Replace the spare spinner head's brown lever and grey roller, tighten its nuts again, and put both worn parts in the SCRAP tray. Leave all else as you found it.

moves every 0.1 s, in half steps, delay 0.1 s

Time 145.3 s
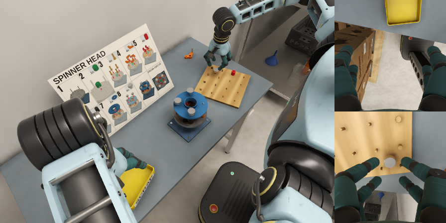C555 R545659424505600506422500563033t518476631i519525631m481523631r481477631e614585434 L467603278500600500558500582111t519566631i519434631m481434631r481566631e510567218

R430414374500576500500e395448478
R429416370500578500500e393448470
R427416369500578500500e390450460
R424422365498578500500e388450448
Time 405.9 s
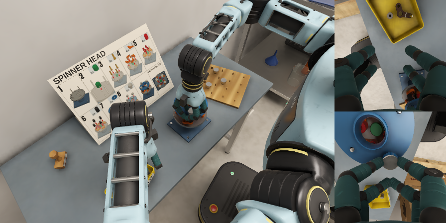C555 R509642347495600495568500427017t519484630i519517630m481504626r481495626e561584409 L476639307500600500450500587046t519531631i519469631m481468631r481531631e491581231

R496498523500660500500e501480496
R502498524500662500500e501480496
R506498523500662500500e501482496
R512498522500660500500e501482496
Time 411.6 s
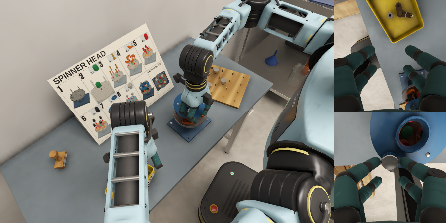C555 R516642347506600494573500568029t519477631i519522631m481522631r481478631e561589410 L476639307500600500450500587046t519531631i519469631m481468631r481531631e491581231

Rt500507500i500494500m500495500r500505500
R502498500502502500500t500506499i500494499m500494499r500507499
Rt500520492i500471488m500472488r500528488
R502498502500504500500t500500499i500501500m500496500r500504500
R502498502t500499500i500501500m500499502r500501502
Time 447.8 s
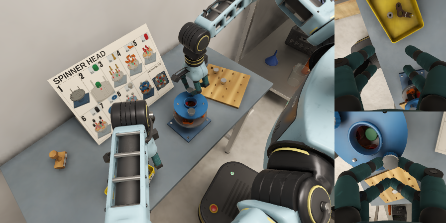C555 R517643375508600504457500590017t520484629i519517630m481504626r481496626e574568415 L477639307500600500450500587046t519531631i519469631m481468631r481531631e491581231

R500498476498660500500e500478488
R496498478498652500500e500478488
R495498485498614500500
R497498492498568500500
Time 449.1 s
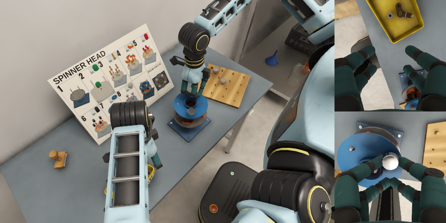C555 R517643371507600495554500584021t519482630i519519631m481506627r481494627e574564413 L476639307500600500450500587046t519531631i519469631m481468631r481531631e491581231

R495494519500360500500e491524506
R493496519500342500500e490524504
R495498515500336500500i500501500m500508502r500492502e491524506
R494498513500334500500t500499501m500511503r500489503e493522505
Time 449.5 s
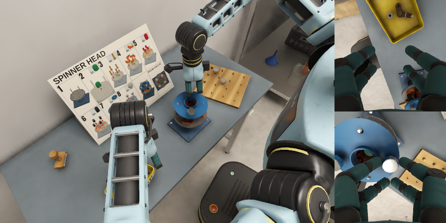C555 R515642374508600502476500597025t519480630i519521631m481509627r481491627e573568414 L476639307500600500450500587046t519531631i519469631m481468631r481531631e491581231

R494498511500332500500i500501500m500512503r500489503e497520509
R493498509500332500500t499498501m500509503r500492503e499520508
R491500508500332500500r500495502e502520510
R491500506500334500500e502518510
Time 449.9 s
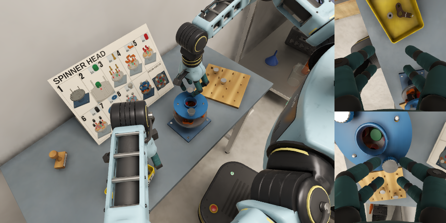C555 R514642376504600507409501542028t519478631i519522631m481521630r481480630e573571416 L476639307500600500450500587046t519531631i519469631m481468631r481531631e491581231

R488500502500334500500r500498501e504518511
R489498498500334500500m500501500e504518511
R491498495500332500500e506520513
R493498493500332500500r500499500e506522513
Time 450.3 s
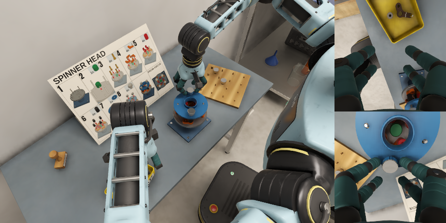C555 R512642376497600508410501456028t518478631i519522631m481522631r481478631e573574417 L476639307500600500450500587046t519531631i519469631m481468631r481531631e491581231

R492500491500332500500e506522513
R496500489500334502500e506522513
R498500486500334502500e506524513
R502498486500334502500e504526511
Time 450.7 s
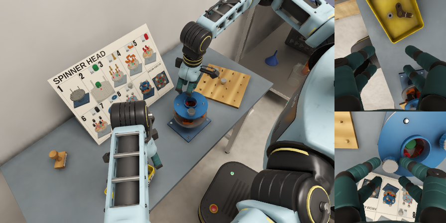C555 R510642374492600502478500402028t518478631i519522631m481522631r481478631e575577420 L476639307500600500450500587046t519531631i519469631m481468631r481531631e491581231

R506498487500332500500e504524510
R508498488500332500500e501526508
R510500490500332500500e499522504
R512500490500332502500e496522503
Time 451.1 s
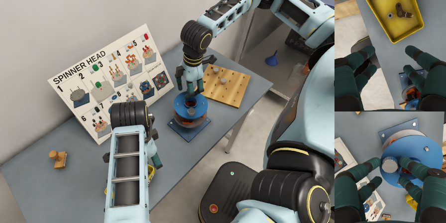C555 R511642372494600495563500422028t518478631i519522631m481522631r481477631e575581421 L476639307500600500450500587046t519531631i519469631m481468631r481531631e491581231

R514502487500334502500e494524501
R518504487500334500500e489520496
R520504488500334500500e489520496
R523504494500340500500e491514495
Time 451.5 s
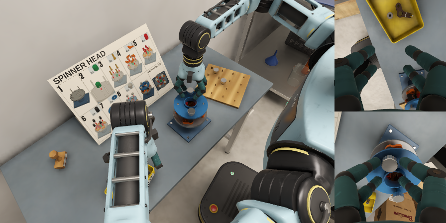C555 R513642370500600492600500500028t518478631i519522631m481522631r481477631e574584421 L476639307500600500450500587046t519531631i519469631m481468631r481531631e491581231

R518500497498382500500e496512499
R512500500498430500500
hold
hold
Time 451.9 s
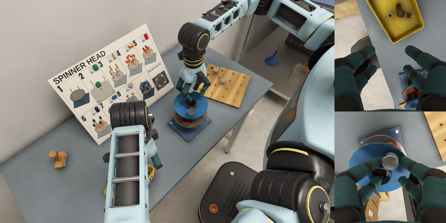C555 R515643369504600492588500548028t518478631i519522631m481522631r481477631e573585421 L476639307500600500450500587046t519531631i519469631m481468631r481531631e491581231

hold
hold
R504500499502502502500t500505500i500495500m500495500r500506500
Ri500496500m500496500r500504500
R502498500502504500500t500512496i500482494m500481494r500519493
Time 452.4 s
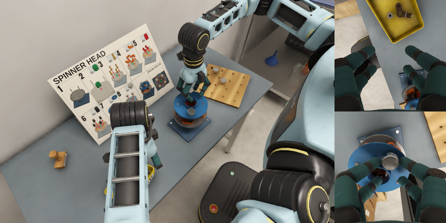C555 R515643369504600493587500550023t518481631i519520631m481520631r481481631e573586421 L476639307500600500450500587046t519531631i519469631m481468631r481531631e491581231

R502498502500504500500t500527486i500460476m500461476r500540475
R502498502500504500500t500538473i500448452m500450453r500550452
R502498502500504500500t500539470i500448446m500460456r500540456
R502498502500504500500t500540470i500448445m500460457r500540457
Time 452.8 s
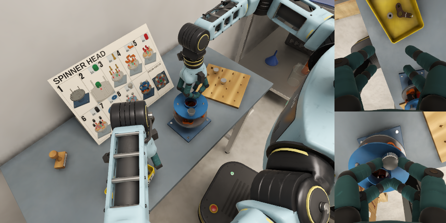C555 R515643369504600493588500548017t518484629i519517630m481505625r481496625e573586421 L476639307500600500450500587046t519531631i519469631m481468631r481531631e491581231

R502498500500512500500t501539471
R496498499500552502500
R489498498500598502500e500490498
R484498499500634502500e500488498
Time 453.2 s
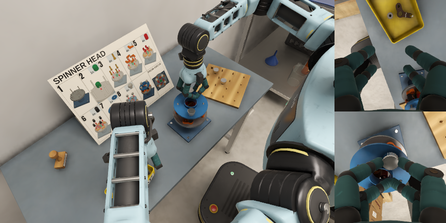C555 R514643369503600492596500529017t519484629i519517630m481505626r481496625e573585420 L476639307500600500450500587046t519531631i519469631m481468631r481531631e491581231

R480498503500654500500e499482496
R479498508500660500500e499482496
R482498513500664502500e499478494
R485498517500664502500
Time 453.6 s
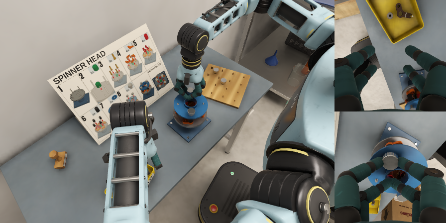C555 R510643369497600493586500450017t519484629i519517630m481505626r481496625e573583420 L476639307500600500450500587046t519531631i519469631m481468631r481531631e491581231

R489498520500664502500
R494498523500664500500e499480494
R498498525500664500500e499480494
R504498526500664500500e499476492
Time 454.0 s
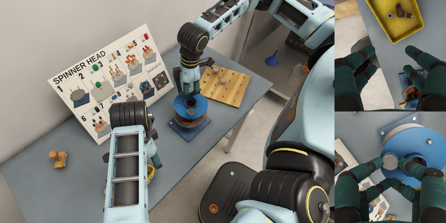C555 R508643373492600498517500401017t520484629i519517630m481505626r481496625e573580419 L476639307500600500450500587046t519531631i519469631m481468631r481531631e491581231

R508498523502662500500e499478492
R514498522502662500500e499478492
R518498519502662500500t499539472i500448444e499480492
R523498516500664500500e501480494
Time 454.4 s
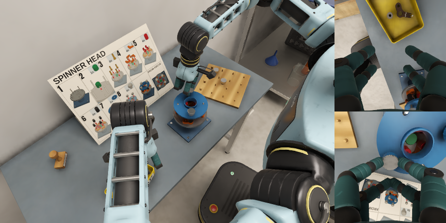C555 R509643377494600505436500423017t519484629i519517630m481505626r481496625e574576419 L476639307500600500450500587046t519531631i519469631m481468631r481531631e491581231

R524498512500662500500e501478492
R526498508500662500500
R527498501500662500500
R528498495500664500500e499484492
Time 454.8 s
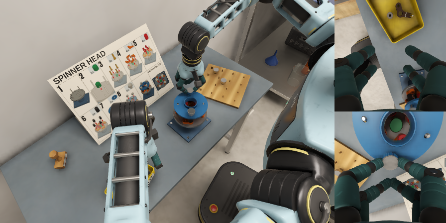C555 R513643378500600508400500500017t518484629i519517630m481505626r481496625e574573418 L476639307500600500450500587046t519531631i519469631m481468631r481531631e491581231

R525498492500664498500e499484492
R522498486500664498500e498480490
R519498482500662498500e498482490
R515498479500662500500e500480490
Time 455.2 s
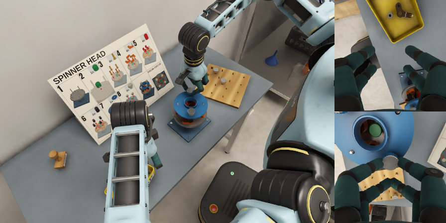C555 R516643376506600505435500576017t518484629i519517630m481505626r481496625e574570416 L476639307500600500450500587046t519531631i519469631m481468631r481531631e491581231

R511498480500654500500e500482490
R507498484500616500500e501484492
Re499492496
hold
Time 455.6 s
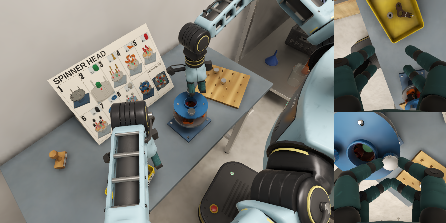C555 R517643373508600501497500600017t517484629i519517630m481505626r481496625e574568415 L476639307500600500450500587046t519531631i519469631m481468631r481531631e491581231

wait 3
Rt501532481i500453462m500466470r500533470
Rt500512495i500480491m500486492r500513492
Rt500499500i500501500m500501500r500499500
Rt500497500i500503500m500503500r500497500
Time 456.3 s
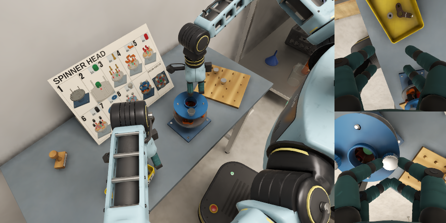C555 R517643373508600500501500600018t517483629i519517630m481506626r481496626e574567415 L476639307500600500450500587046t519531631i519469631m481468631r481531631e491581231

R502492500t500496500i500504500m500504500r500496500
R504486501i500503500
R510474510500488500500
R523464525500472500500t501500500i500502500m500508502r500491502
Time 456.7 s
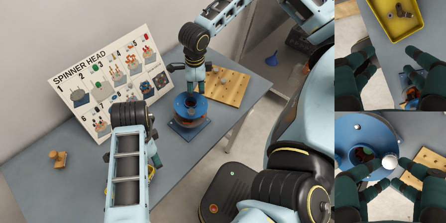C555 R517642373508600500501500600026t517479629i519521630m481509626r481492626e575567415 L476639307500600500450500587046t519531631i519469631m481468631r481531631e491581231

R545466551500440500500t501499501m500511503r500489504
R566480574500410500500t501498501i500502500m500511504r500488504
R580506596500380500500t501498501m500509503r500491503e594522563
R585532605500362500500i500501501r500494502e602536563
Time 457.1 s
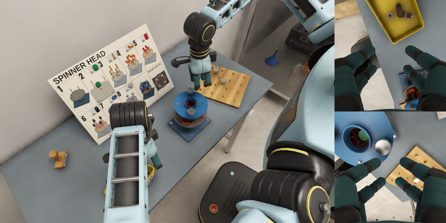C555 R524637381507600502470500595029t518477630i519523630m481519629r481481629e585568422 L476639307500600501450500587046t519531631i519469631m481468631r481531631e491581231

R586556609500352498500e608546559
R583570605502348498500m500502501r500497501e609556552
R581576602502348498500e613558543
R578578596502348500500e618560534
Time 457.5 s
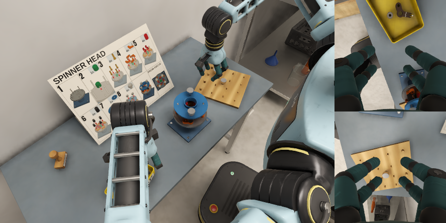C555 R536645398503600506412500547031t519477631i519524631m481523631r481477631e602575431 L476639307500600500450500587046t519531631i519469631m481468631r481531631e491581231

R574576587502352500500e614556523
R570572577502362500500e606554512
R557558561502388500500e584540504
R544544543502416500500e563530499
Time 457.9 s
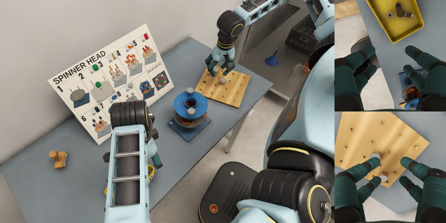C555 R546656410498600507402500480031t519477631i519524631m481524631r481476631e616582434 L476639307500600500450500587046t519531631i519469631m481468631r481531631e491581231

R527526526502450500500e534518498
R514512512502474500500
R507504503
hold
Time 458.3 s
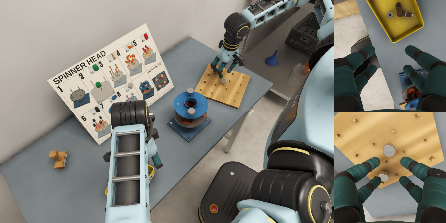C555 R552661416495600506416500445031t519477631i519524631m481524631r481476631e625586433 L476639307500600500450500587046t519531631i519469631m481468631r481531631e491581231

hold
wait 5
R500502498
R502510498
R502524498
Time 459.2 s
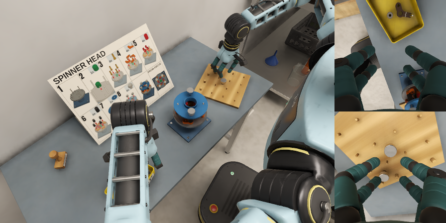C555 R552662415496600507417500445031t519477631i519524631m481524631r481476631e624586433 L476639307500600500450500587046t519531631i519469631m481468631r481531631e491581231

R502538498e490520504
R502550498e489526504
R502552498
R502544500
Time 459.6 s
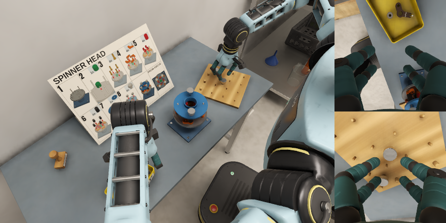C555 R552668415496600507417500445031t519477631i519524631m481524631r481476631e623589434 L476639307500600500450500587046t519531631i519469631m481468631r481531631e491581231

R502528500
hold
R502506498
hold
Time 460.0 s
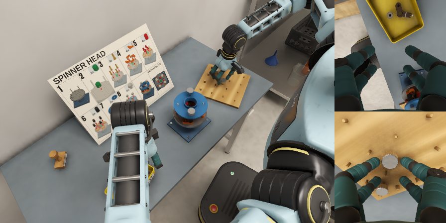C555 R552672415496600507417500445031t519477631i519524631m481524631r481476631e622590434 L476639307500600500450500587046t519531631i519469631m481468631r481531631e491581231

hold
hold
Rt500504501i500494500m500495500r500505500
hold
Rt500504500m500495500
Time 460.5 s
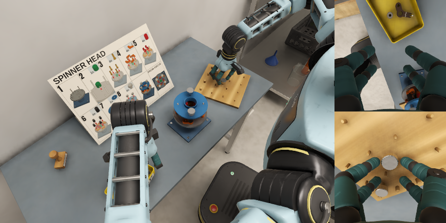C555 R551673415496600507417500445027t519478631i519522631m481522631r481478631e622590434 L476639307500600500450500587046t519531631i519469631m481468631r481531631e491581231

Rt500506500i500495500m500495500r500505500
Rt500501500i500499500m500495500r500504500
Rt500503499i500495498m500496499r500503499
Rt500508496i500485494m500489495r500510496
